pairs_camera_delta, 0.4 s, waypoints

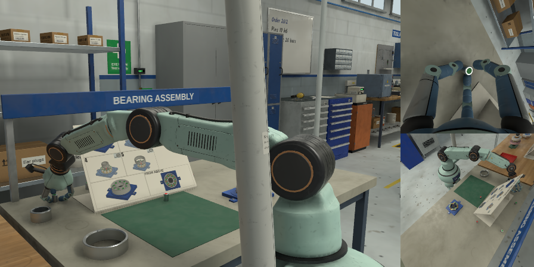R -501 216 1244, -36 70 62, 49 -43 76, 24, tips 0 -18 147, 18 11 146, -18 10 146. Base. Camera 1327, 1 -99 -17

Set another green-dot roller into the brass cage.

position x=+0 y=+2 z=+0 rotation rx=+0.0 ry=+0.0 rz=+0.1 grip=-21 thumb thumb_x=+0 thumb_y=+4 thumb_z=-1 index index_x=-3 index_y=-2 index_z=-1 middle middle_x=+3 middle_y=-2 middle_z=-1 | base forward=+0 left=+0 turn_left=+0.0
